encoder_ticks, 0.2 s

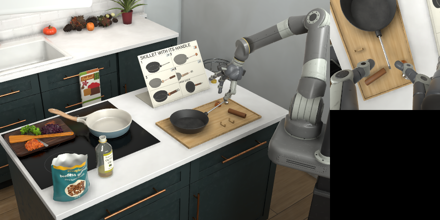R joints 89 42 59 108 -39 50 12, 514 -312 1051, 29 16 -94, 67 -73 8, 50, tips 0 -38 176, 30 125 157, 0 35 178, -30 125 157. Torso joints 845. Base. Camera -102 1642 2099, 38 -78 -49, -90 -44 0
3059,2525,2725,3275,1607,2611,2190,50,0,-38,176,30,125,157,0,35,178,-30,125,157,845,0,0,2048

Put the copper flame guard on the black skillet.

3092,2638,2700,3167,1730,2660,1961,50,0,-38,175,30,125,157,0,35,178,-30,125,157,844,0,0,2048
